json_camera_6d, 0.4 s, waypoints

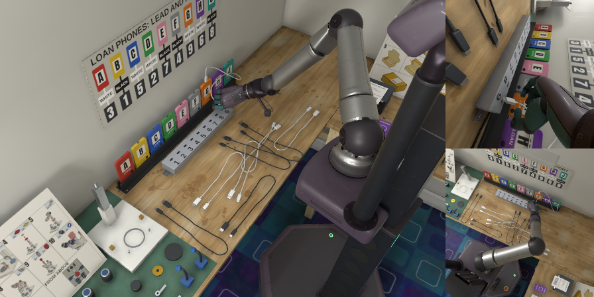R -14 -188 1598, -52 -10 85, -78 46 -43, 16, tips 17 25 107, 17 69 107, 7 43 74, -10 40 66, -21 40 59. Base. Camera 1168, 0 -65 -76
{"arm": {"position": [-0.014, -0.188, 1.598], "rotation": [0.345, 0.884, 0.315, -0.779, 0.457, -0.429], "gripper": 0.016, "thumb": [0.017, 0.025, 0.107], "index": [0.017, 0.069, 0.107], "middle": [0.007, 0.043, 0.074], "ring": [-0.010, 0.040, 0.066], "little": [-0.021, 0.040, 0.059]}, "base": [0.000, 0.000, 0.000]}

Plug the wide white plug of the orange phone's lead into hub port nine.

{"arm": {"position": [-0.022, -0.177, 1.613], "rotation": [0.571, 0.773, 0.275, -0.580, 0.618, -0.531], "gripper": 0.016, "thumb": [0.017, 0.025, 0.107], "index": [0.017, 0.069, 0.107], "middle": [0.007, 0.044, 0.073], "ring": [-0.010, 0.041, 0.066], "little": [-0.022, 0.040, 0.058]}, "base": [0.000, 0.000, 0.000]}
